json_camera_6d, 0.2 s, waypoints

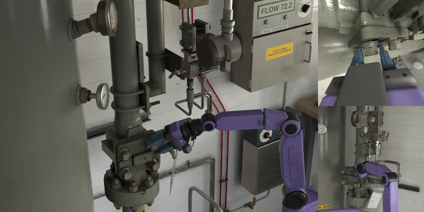R -18 145 1850, -85 42 32, 52 58 63, 43. Camera 2285, -3 -89 -46
{"arm": {"position": [-0.018, 0.145, 1.850], "rotation": [-0.077, -0.699, 0.711, 0.518, 0.582, 0.627], "gripper": 0.043}}

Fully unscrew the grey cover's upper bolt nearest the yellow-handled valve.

{"arm": {"position": [-0.019, 0.145, 1.849], "rotation": [-0.038, -0.648, 0.760, 0.403, 0.686, 0.605], "gripper": 0.043}}
